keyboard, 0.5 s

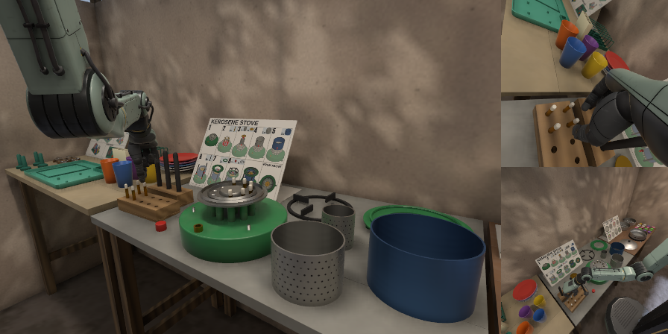R -363 243 895, 0 100 -1, -22 1 98, 18, tips 19 30 149, 20 82 150, 8 52 90, -13 48 79. Base. Camera 357, -1 25 97, 100 3 0

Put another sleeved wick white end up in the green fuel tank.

> d2 f26 w1 x8 thumb 0 5 0 index 0 -6 0
